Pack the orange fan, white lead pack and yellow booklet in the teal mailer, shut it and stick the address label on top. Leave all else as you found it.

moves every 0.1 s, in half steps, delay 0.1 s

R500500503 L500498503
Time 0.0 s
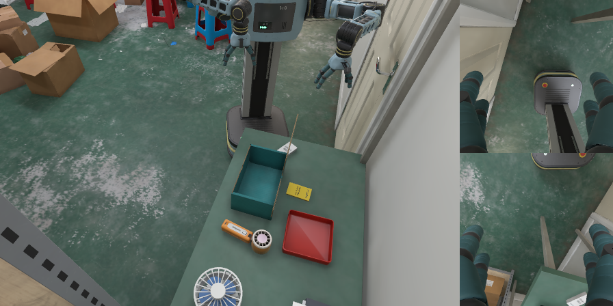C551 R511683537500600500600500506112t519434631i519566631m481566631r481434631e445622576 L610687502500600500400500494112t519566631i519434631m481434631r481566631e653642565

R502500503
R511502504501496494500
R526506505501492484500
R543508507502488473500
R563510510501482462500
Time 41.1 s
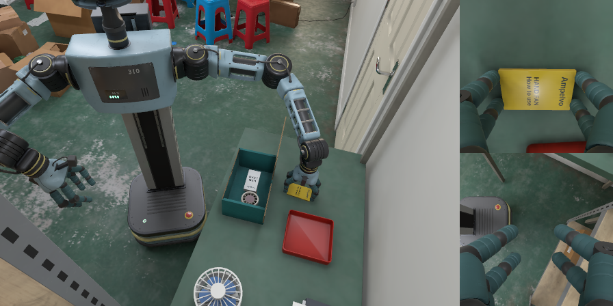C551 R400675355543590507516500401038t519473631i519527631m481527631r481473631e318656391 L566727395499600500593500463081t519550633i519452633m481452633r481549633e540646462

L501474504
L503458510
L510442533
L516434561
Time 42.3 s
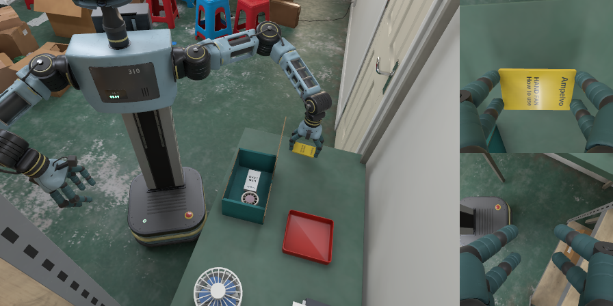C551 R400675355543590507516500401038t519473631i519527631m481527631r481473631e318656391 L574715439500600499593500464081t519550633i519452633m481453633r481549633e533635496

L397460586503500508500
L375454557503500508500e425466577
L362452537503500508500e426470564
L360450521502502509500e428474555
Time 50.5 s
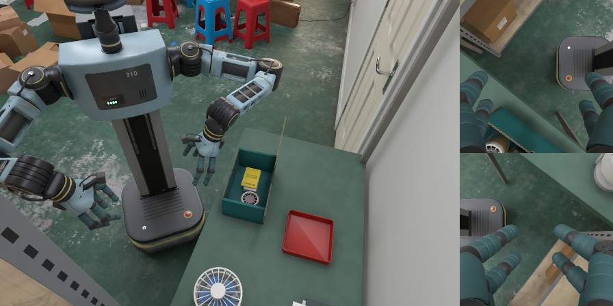C551 R425672340541590516536500407038t519473631i519527631m481527631r481473631e340654363 L475687389459590484463500593105t519561631i519439631m481439631r481561631e533650465

B513480574
B514479577
B514479580
B514478582
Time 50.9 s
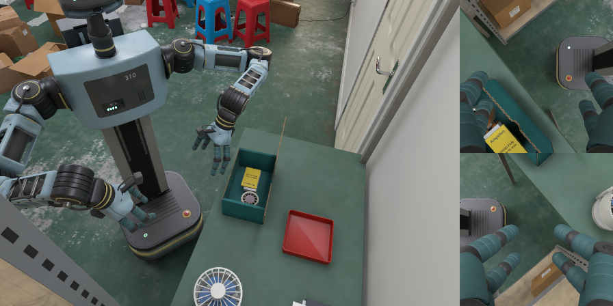C551 R447672339536590525556500417038t519473631i519527631m481527631r481473631e359654343 L485686398464590475444500583105t519561631i519439631m481439631r481561631e524650485

B515478582
B515478582
B514479581
B514479578
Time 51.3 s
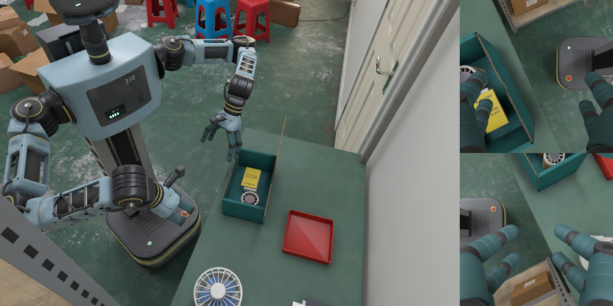C551 R471672344529590533575500434038t519473631i519527631m481527631r481473631e385654326 L493686411471590467425500566105t519561631i519439631m481439631r481561631e510650505

B513480575
B512481571
B511483566
B511484561
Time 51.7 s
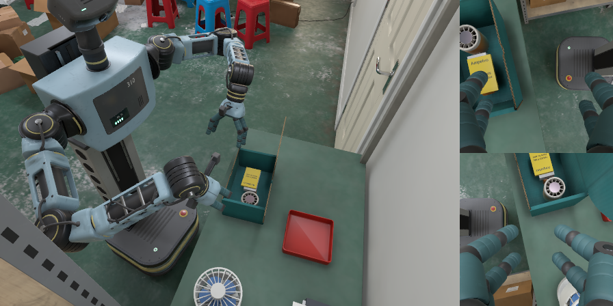C551 R492672354521590539588500452038t519473631i519527631m481527631r481473631e412654317 L498687424480590461412500547105t519561631i519439631m481439631r481561631e493650519

B510485555
B508487547
B506489539
B505491532
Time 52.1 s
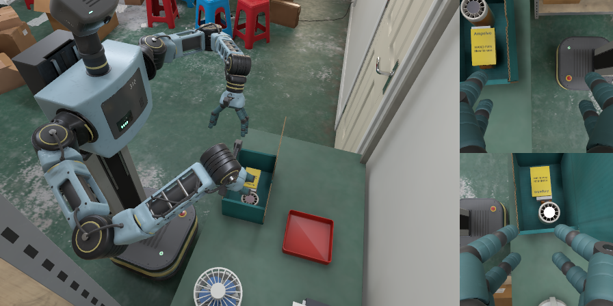C551 R505673364514590542595500468038t519473631i519527631m481527631r481473631e433654314 L500687434486590458405500532105t519561631i519439631m481439631r481561631e478650527

B504493524
B503496515
B501499507
hold
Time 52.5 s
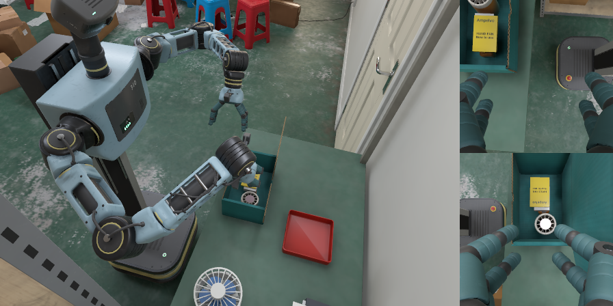C551 R510672369511590543597500475038t519473631i519527631m481527631r481473631e442654314 L500687439490590457403500524105t519561631i519439631m481439631r481561631e471650530

hold
hold
hold
hold
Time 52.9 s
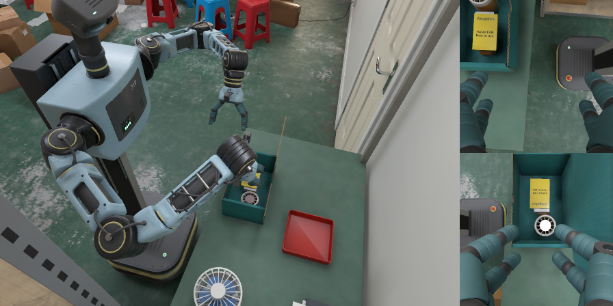C551 R510672370511590543597500475038t519473631i519527631m481527631r481473631e443654314 L499686439490590457403500524105t519561631i519439631m481439631r481561631e471650530

hold
hold
R494492495497484492500 L517484502t500495500i500504500m500504500r500495500
R492484489493466485500 L539468505t500488500i500511500m500511500r500488500
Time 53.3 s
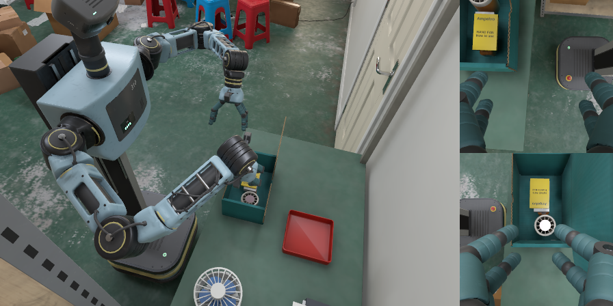C551 R510672370511590543597500476038t519473631i519527631m481527631r481473631e443654314 L500686439490590457403500524105t519560631i519439631m481439631r481560631e471650530

R490472480491442474500 L570444507t500488500i500511500m500511500r500488500
R488466474487426467500 L592430508500502500500t500489500i500511500m500510500r500489500
R489462468485414461500 L606420510t500488500i500511500m500510500r500489500
R490462467484410462500 L610418509t500488500i500511500m500510500r500488500
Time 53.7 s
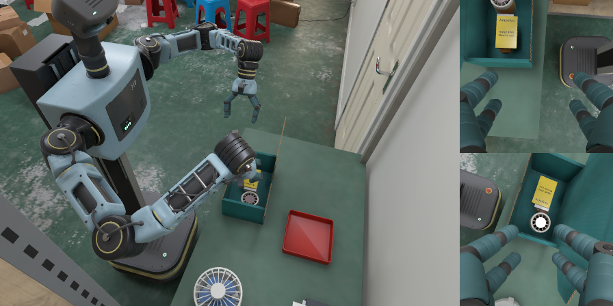C551 R509668366511591541598483512038t519473631i519527631m481527631r481473631e442653313 L513677441489590457403500525078t519546631i519452632m481451632r481547631e476649526

R495464466484408462500 L616426504502502499500t500488500i500511500m500510500r500489500
R502464466484408462500e506474501 L622440495t500488500i500511500m500510500r500489500
R508468464485408464500e503462498 L625466480500502497500t500495500i500511500m500511500r500489500
R514472462483408465500e506462501 L619496465t500495500i500506500m500511500r500495500
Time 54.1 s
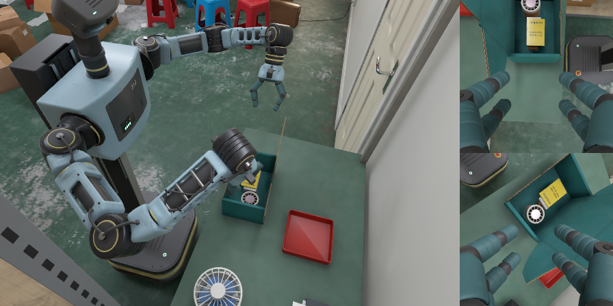C551 R509661360510592538569466564038t519473631i519527631m481527631r481473631e442650313 L535664441488590458404499526049t519530631i519465632m481463632r481534631e486645512

R518476464483406465500e508462504 L588524460500500497500i500506500m500505500r500495500
R523480465485406467500e510466507 L553538464t500499499i500501499m500502499r500499499
R527486467485406467500e517470515 L523532477t500496499i500507498m500506498r500492498
R530494470485406467500e519482518 Lt500499500i500503500m500503500r500498500
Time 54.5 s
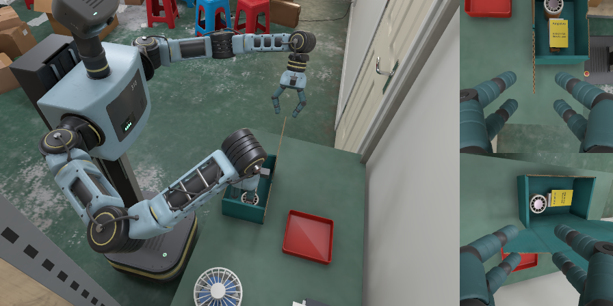C551 R513657353509593534515465592038t519473631i519527631m481527631r481473631e443643313 L549668434487590458404499527041t519528631i519471631m481470631r481529631e493642496

R535504473485406467500e523490523 Lm500502500
R537512476486404468500e521490524
R538520481486404468500
R535526486486404468500
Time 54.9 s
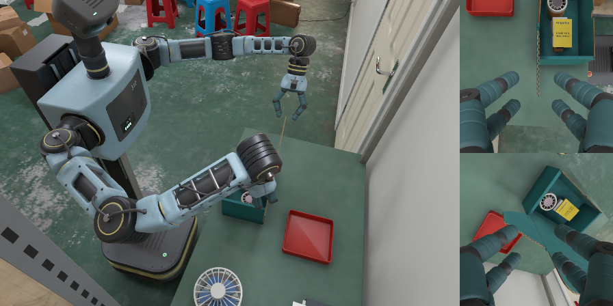C551 R519658348508595531455475586038t519473631i519527631m481527631r481473631e447640316 L550669434488590458404500527037t519527631i519473631m481473631r481527631e493642494

R530534493485406471500
R523538497485408471500
R517536502487422477500
R508530504491440482500
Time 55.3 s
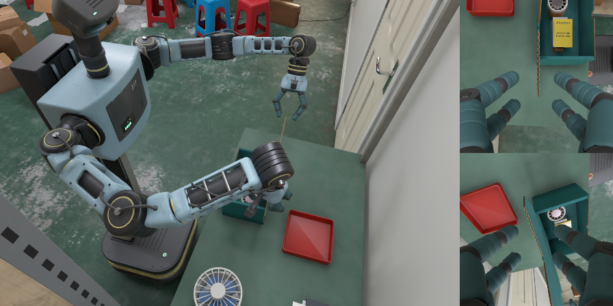C551 R525664347507596528412493547038t519473631i519527631m481527631r481473631e450640320 L550669434488590458404500527037t519527631i519473631m481473631r481527631e493642495

R502518503494464489500
hold
hold
hold
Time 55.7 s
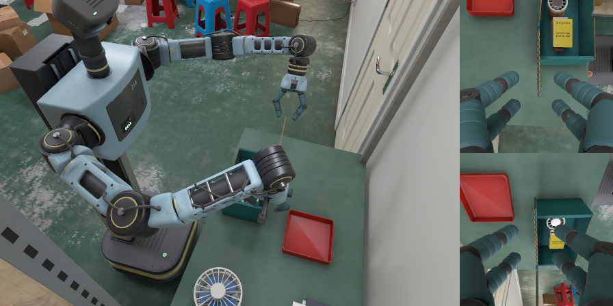C551 R526668347507596526404500527038t519473631i519527631m481527631r481473631e451642321 L550669434488590458404500527037t519527631i519473631m481473631r481527631e493642495

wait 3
R497500502
hold
hold
R496498501
hold
hold
R499520508500498500500t500505500i500495500m500494500r500506500 L492518493t500495500i500506500m500505500r500495500
R502542516 L487538487500498500500
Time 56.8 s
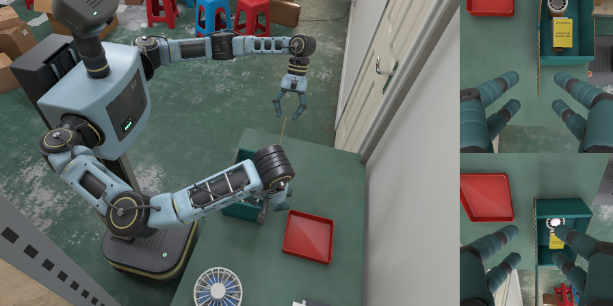C551 R526668347507596526404500527038t519473631i519527631m481527631r481473631e451642321 L550670434488590458404500527037t519526631i519474631m481473631r481527631e493642495

R503556520t500505500i500495500m500494500r500506500 L487554480t500495500i500506500m500505500r500495500
R503556518502498499500t500505500i500495500m500494500r500506500 L489554478t500495500i500506500m500505500r500495500
R501546514t500505500i500495500m500494500r500506500 L490544480t500495500i500506500m500505500r500495500
R499536508t500505500i500495500m500494500r500506500 L491530484t500495500i500506500m500505500r500495500
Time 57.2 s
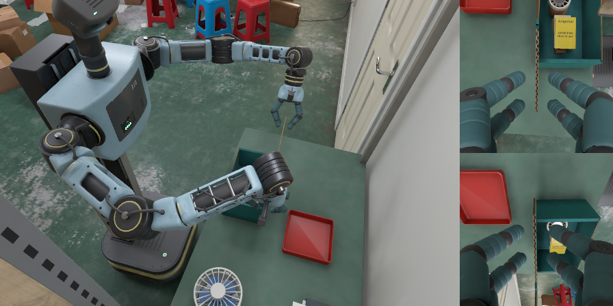C551 R527677351507596527403500526024t519480631i519521631m481519631r481481631e451646321 L548679430489590458403500526022t519519631i519481631m481479631r481520631e493646495

Rt500505500i500495500m500494500r500506500 L494518492t500495500i500506500m500505500r500495500
R497508502t500505500i500495500m500494500r500506500 Lt500495500i500506500m500505500r500495500
Rt500505500i500495500m500494500r500506500 L497500500t500495500i500506500m500505500r500495500
R497498502500502500500t500505500i500495500m500494500r500506500 Lt500495500i500506500m500505500r500495500
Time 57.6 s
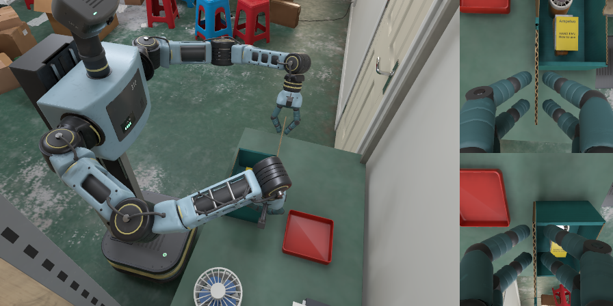C551 R527681351507596527403500526012t519486631i519515631m481512631r481488631e450648321 L548682428489590458403500526009t519513631i519488631m481485631r481515631e492648495

R494498502500510500500t500505500i500495500m500494500r500506500e495492494 L491498502500492500500t500495500i500506500m500505500r500495500
R488498504500520500500t500505500i500495500m500495500r500506500e490496487 L487498503500480500500t500495500i500505500m500505500r500495500
R482498506500534500500t500505500i500495500m500499499r500501499e483504481 L478498504500464500500t500499500i500501499m500505500r500495500
R476498511500548500500t500499500i500495500m500499499 L470498503500452500500t500501500i500501499m500505500r500495500
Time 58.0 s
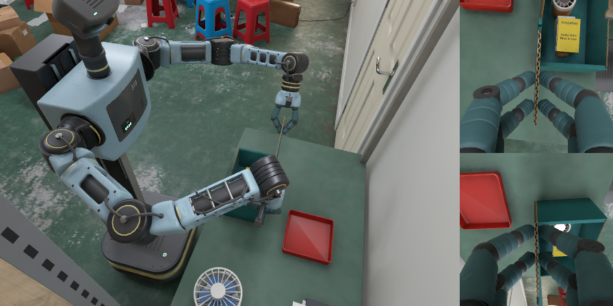C551 R526681352509596526406500533001t519492631i519509631m481508632r481492632e449648320 L547682429492590457402500519000t519509632i519492632m481490631r481509631e492649497

R474500515500558500500t500502499i500499499m500495498r500505498 L466500501500442500500t500496498i500506497m500503498r500497498
R472498519500564500500t500506497i500495497m500490496r500510496 L463498498500436500500t500492497i500511496m500508496r500494497
R471500522500568500500t500511496i500491495m500485494r500513495 L461498495498432501500t500489495i500514494m500513493r500490494
R474498525500568500500t500511495i500489494m500483492r500514494 L460498490498432501500m500515493
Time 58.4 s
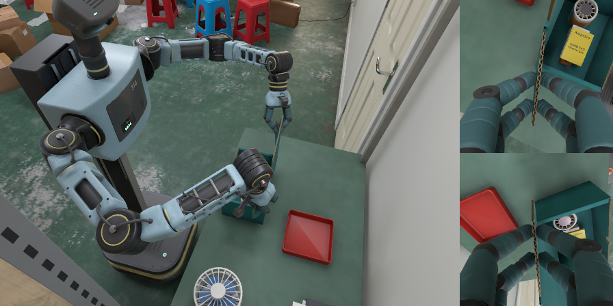C551 R522681354518596521423500564000t519491631i519507630m481508632r481494631e445650315 L542682429508590458402501483000t518509631i519494631m481490631r481506630e488651507

R478498527501568502500i500489495m500484493 L462498484498432501500e490492520
R482500529501568502500 L464500479500432500500r500492496
R485500529503568500500 L467498477500432500500i500514493m500513494r500491496
R487500533500568500500 L471500475500432500500
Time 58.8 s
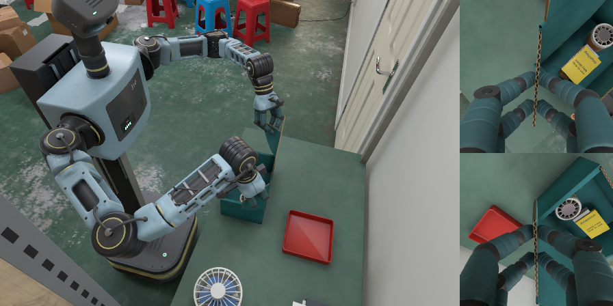C551 R518681358525596511457500590000t519493631i519507630m481507632r481493632e442651313 L536682427525590464417501444000t518508631i519494631m481492631r481506630e486650512

R490500533500566500500 L474500472498432501500
R494500532500566500500 L477498470499434498500
R499500531500562500500 L480500470499438498500
R499500531502558499500 L483500471499442498500
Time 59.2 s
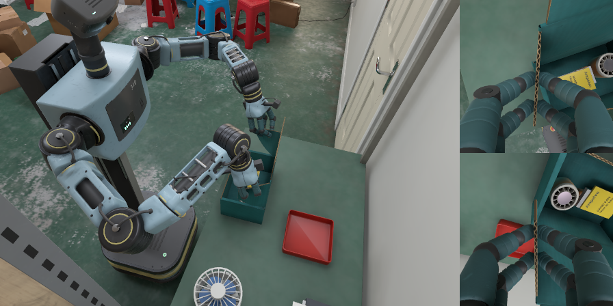C551 R517681363528596501497500600000t519493631i519507630m481507632r481493632e445651316 L532682422537590477447500415000t518508631i519494631m481492631r481506630e488649507

R495504529501552494500 L482502473498448494500
R491508527499546486500 L479508479495454486500
R477516523495532474500 L472516489492468473500
R466524518491516462500 L464526499489482463500
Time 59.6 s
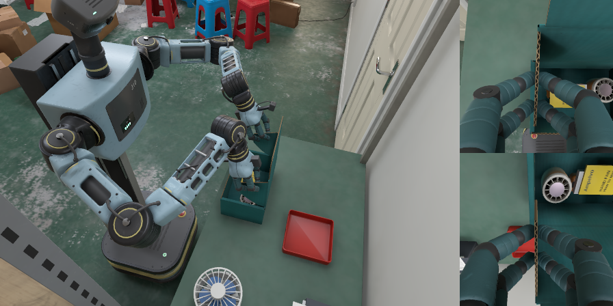C551 R516682368532594491528500596000t519493631i519507630m481507632r481493632e449652320 L529683418547587488476500403000t518507631i519493631m481492631r481506630e491649500

R458534514488504454500e462522466 L460536508488496454500
R458538512485496451500 L460540510488502448500
R462540509485492454500m500486493r500516493 L466540511491506452500
R469536506488490461500 L472538509493508458500
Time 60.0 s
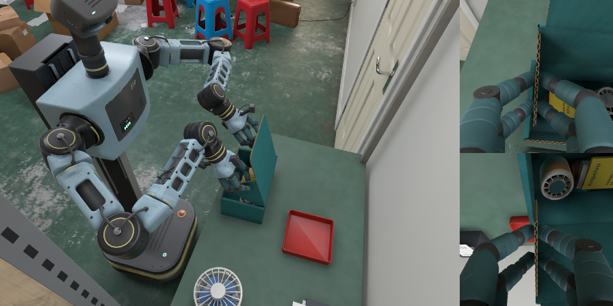C551 R510687370557581482531499595000t519493631i519507630m481507632r481493632e443655315 L522688420570569484480498402000t519507631i519493631m481492631r481506630e489654504

R482526503492494476500 L484524505495508474500
R491514502496496488500 L492512503
hold
L500500500502500499500
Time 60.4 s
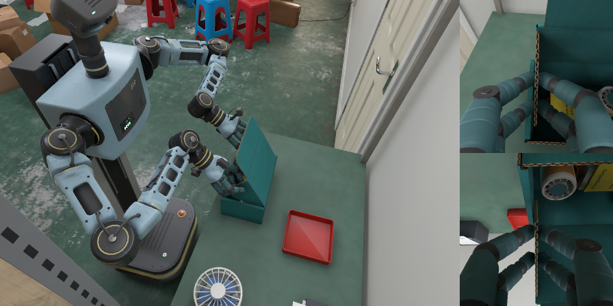C551 R507690371568570481528498596000t519493631i519507630m481507632r481493632e438659312 L520692421579557479476498403000t519507631i519493632m481492631r481506630e486658508

L500500500
hold
Rt500507497i500492496m500489495r500512494
R500500500t500502499i500497499m500496498r500504498
Rt500499500i500501500m500501500r500499500
Rt500497500i500503500m500503500r500497500
R497498502t500495500i500505500m500505500r500495500
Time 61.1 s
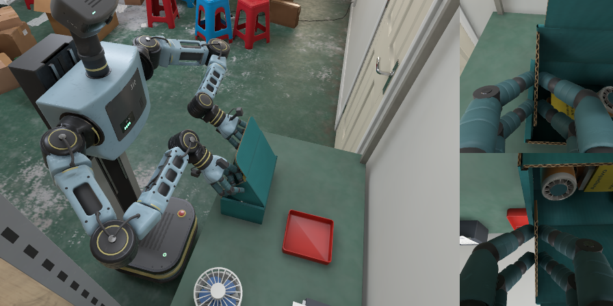C551 R507690371569570481528498596000t519492631i519508631m481508632r481492632e438659312 L520692421579557480476499403000t519507631i519493631m481492631r481506630e486658507

R485490504t500484500i500516500m500517499r500483499
R470480507t500483499i500513500m500514499
R451466512498498501500t500489499i500509500r500491499
R439452516492492503500t500499500 L499500498
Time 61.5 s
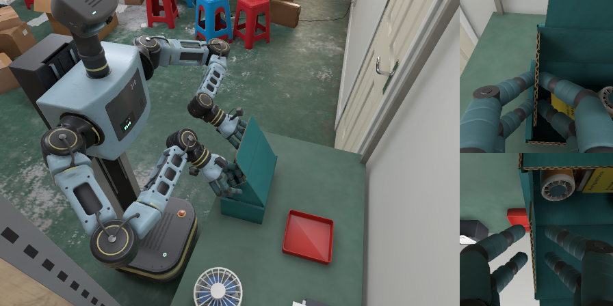C551 R505689371568570481528499596026t519477631i519520631m481520631r481479632e438658311 L520692421579557480476499403000t519507631i519493631m481492631r481506630e486658507

R445442514476472511500m500501500r500501500
R457438510458448517500
R469436506447432523500
R474434505443428524500t500501500
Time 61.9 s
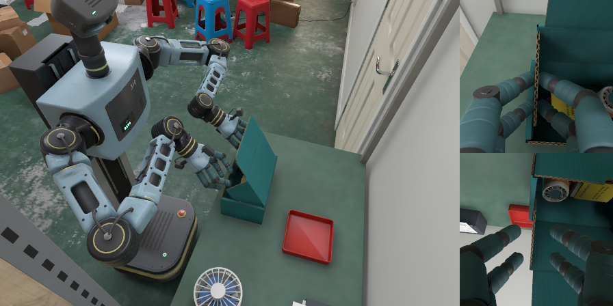C551 R496680374567572483513512599030t519476631i519523631m481523631r481477631e439653311 L520692421579557480476499403000t519507631i519493631m481492631r481506630e486658507

R475434507443426524500
R475434507443426524500
R482436509443426524500
R493438513443428524500e517440515
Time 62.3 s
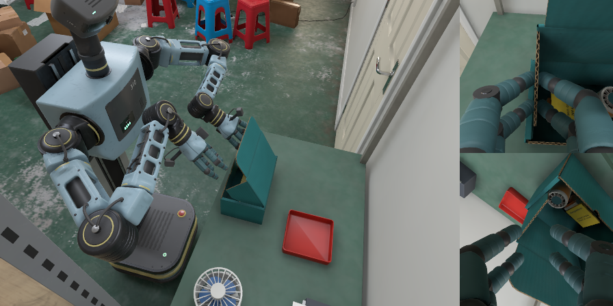C551 R491668375564576487466543584030t519477631i519523631m481523631r481477631e439643310 L520692421579557480476499403000t519507631i519493631m481492631r481506630e486658507

R519434528447432523500e528422534
R544432544453440521500e543422553
R568442556461450518500e552434568
R581466557468460511500
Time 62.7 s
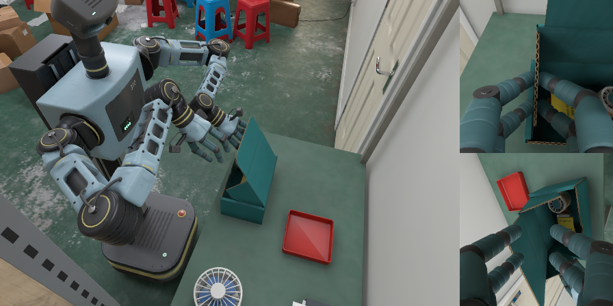C551 R493657379557581486431557544030t519477631i519523631m481523631r481477631e444630315 L520692421579557480476499403000t519507631i519493631m481492631r481506630e486658507

R577508542479474506500
R563544523 Lt500492497i500515493m500513493r500491496
R544558509499496498500
R531550504
